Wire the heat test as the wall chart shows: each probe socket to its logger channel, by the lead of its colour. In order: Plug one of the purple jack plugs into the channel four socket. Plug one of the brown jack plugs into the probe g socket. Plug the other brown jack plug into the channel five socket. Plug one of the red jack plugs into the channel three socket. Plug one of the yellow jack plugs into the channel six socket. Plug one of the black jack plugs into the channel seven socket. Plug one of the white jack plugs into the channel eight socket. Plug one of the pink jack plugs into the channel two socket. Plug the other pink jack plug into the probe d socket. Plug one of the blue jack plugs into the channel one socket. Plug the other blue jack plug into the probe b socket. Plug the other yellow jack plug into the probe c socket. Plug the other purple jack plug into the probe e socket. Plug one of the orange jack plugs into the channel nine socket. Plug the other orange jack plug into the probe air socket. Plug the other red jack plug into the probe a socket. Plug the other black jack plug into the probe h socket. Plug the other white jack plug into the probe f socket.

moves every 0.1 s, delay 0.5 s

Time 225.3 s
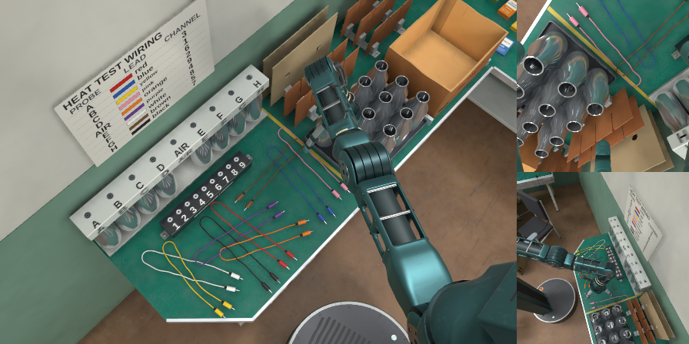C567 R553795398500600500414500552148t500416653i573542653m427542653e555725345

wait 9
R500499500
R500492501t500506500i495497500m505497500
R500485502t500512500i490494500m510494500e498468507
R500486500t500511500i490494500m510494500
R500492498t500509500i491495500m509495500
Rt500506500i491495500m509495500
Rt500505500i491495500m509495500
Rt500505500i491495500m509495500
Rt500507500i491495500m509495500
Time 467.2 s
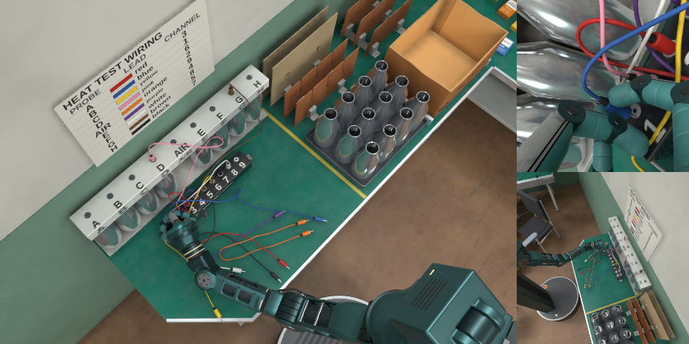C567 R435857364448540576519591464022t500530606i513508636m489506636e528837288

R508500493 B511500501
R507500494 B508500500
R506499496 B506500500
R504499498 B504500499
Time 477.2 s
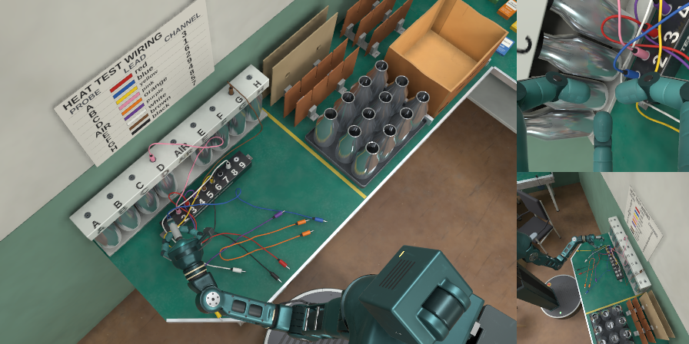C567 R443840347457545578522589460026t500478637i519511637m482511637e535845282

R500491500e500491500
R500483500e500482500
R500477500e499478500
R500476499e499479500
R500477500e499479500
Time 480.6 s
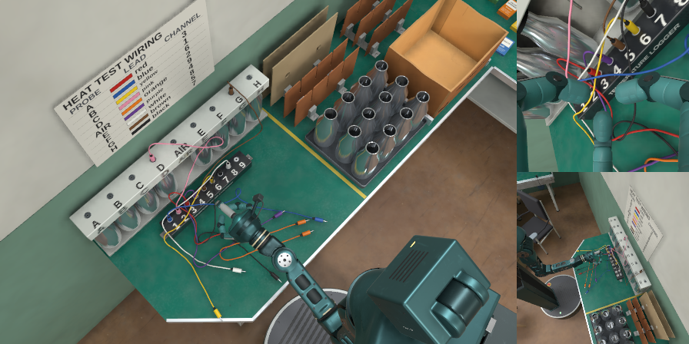C567 R478843362440551561547585475026t500478637i518511637m482511637e563833271

R533517507493493485500
R531515505493495484500
R529513504492496483500
R528511503492497483500
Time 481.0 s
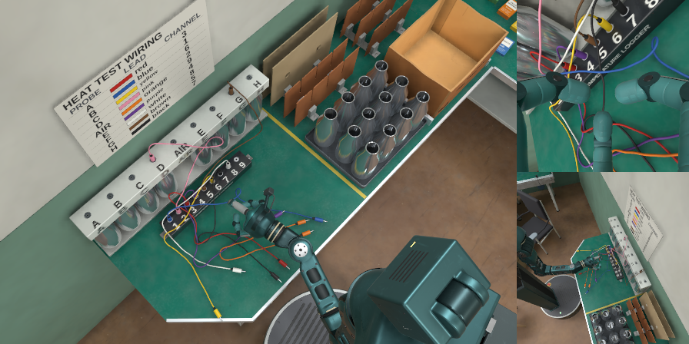C567 R491850365440561552558578476026t500478637i518511637m482511637e560833270

R527509503492498483500
R524507503492498483500
R523506503493498483500
R523505502493499483500
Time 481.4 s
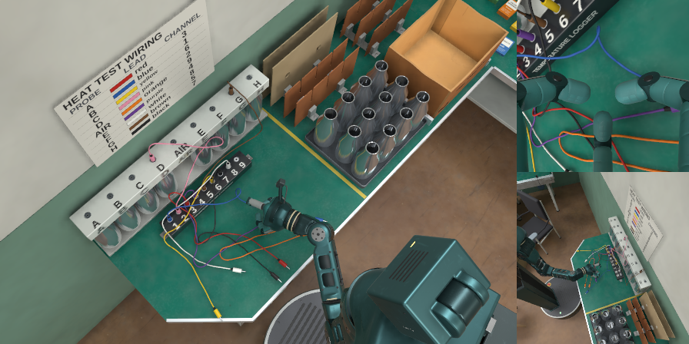C567 R506858367452578540576560475026t500478637i518511637m482511637e557833277

R522503501492500484500
R521502501492500484500
R520502501493500483500
R519502500493500483500
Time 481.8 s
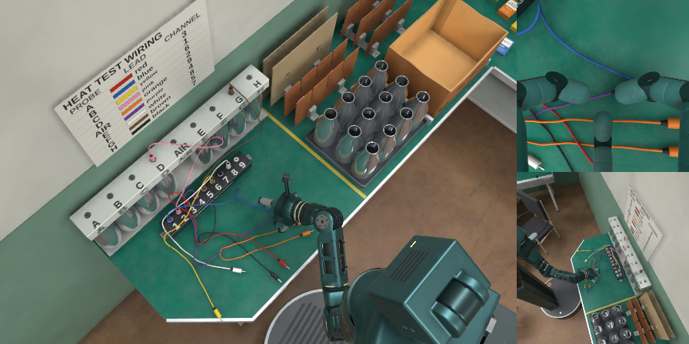C567 R518862368472592528589535472026t500478637i518511637m482511637e557833285

R519501500492500483500
R518501499491500484500
R517502498491500484500
R516503498491499484500
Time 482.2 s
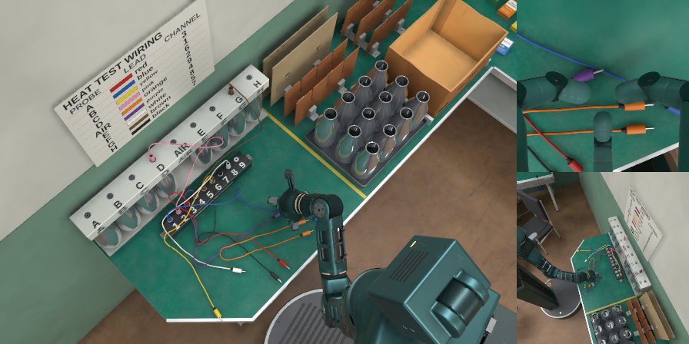C567 R529864369496598517595509470026t500478637i518511637m482511637e555832293

R516504498491499485500
R515505497491499485500
R514506496491499485500
R510505497493499488500
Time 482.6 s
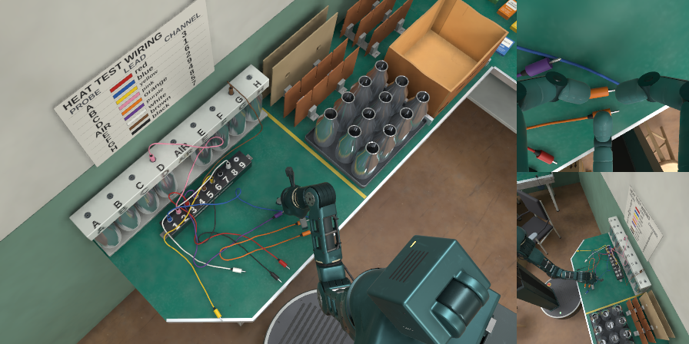C567 R538865368521598505594481471026t500478637i518511637m482511637e553830301

R507504498496500492500
R504502498498500495500
hold
R500500500
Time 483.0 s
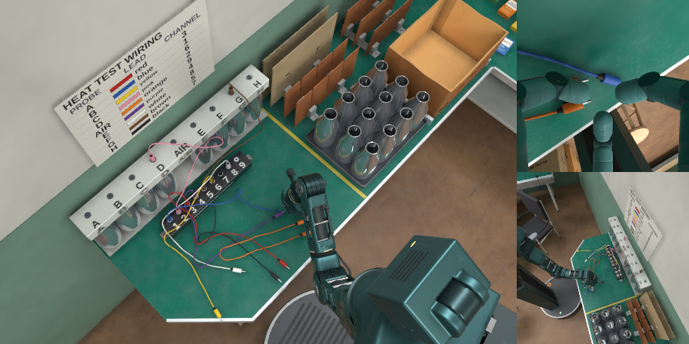C567 R545867366543590492587456477026t500478637i518511637m482511637e550828306

hold
Rt500500503
Rt500507508
Rt500511504
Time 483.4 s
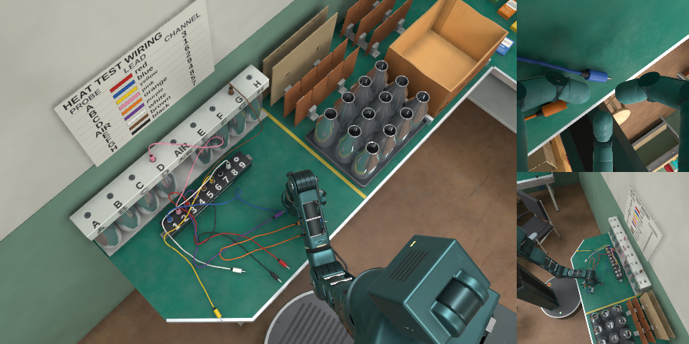C567 R548868365553584487581445480026t500478637i518511637m482511637e549827308

Rt500519493
Rt500521488
Rt500520487
Rt500518485
Rt500517484
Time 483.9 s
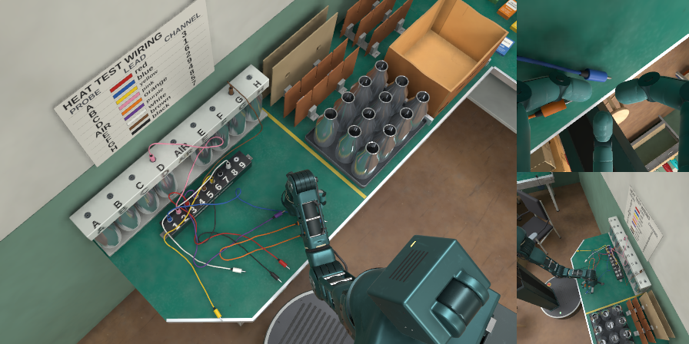C567 R548868365553584487581445480023t500484643i518511637m482511637e549827308

Rt500515484
Rt500513486
Rt500510489
Rt500506494
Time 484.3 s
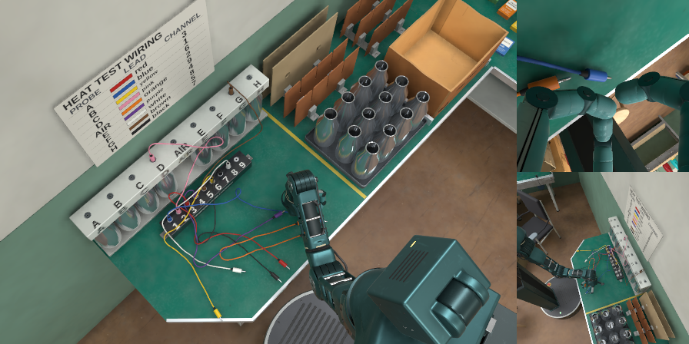C567 R548868365553584487581445480018t500509628i518511637m482511637e549827308

hold
hold
R500505500
R500513500
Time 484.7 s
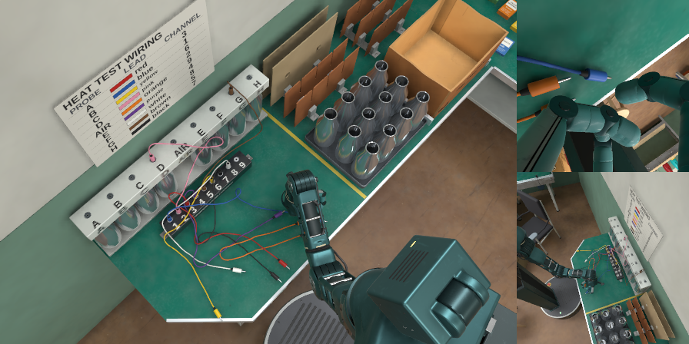C567 R548868365553584487581445480030t500527609i518511637m482511637e549827308

R500518499
R500520499t500500499
R500518500t500499498
R500515500
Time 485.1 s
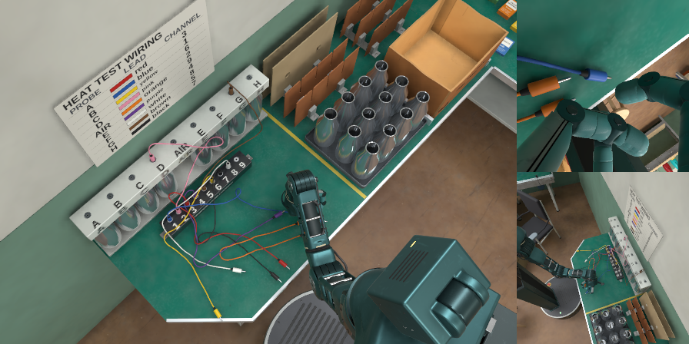C567 R548869365553584487581445480032t500530607i518511637m482511637e549827307

R500510499t500500499
hold
Rt500500501
Rt500500502
